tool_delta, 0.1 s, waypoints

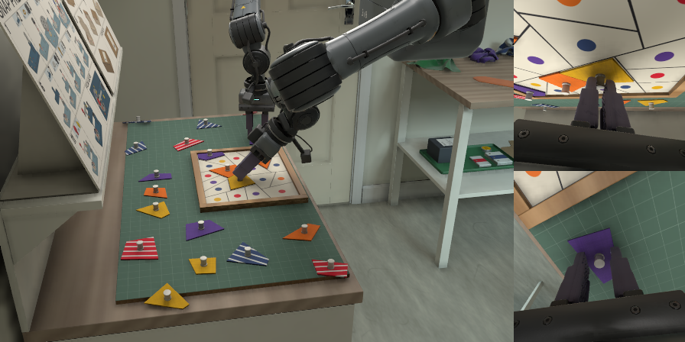R -4 620 1482, 0 100 0, -100 0 9, 30. L -43 605 1218, -65 75 7, -20 -8 -98, 10. Base. Camera 1499, 0 44 90, 100 1 0

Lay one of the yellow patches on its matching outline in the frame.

R500500499501500499470 L500500500500500500512 B500500500
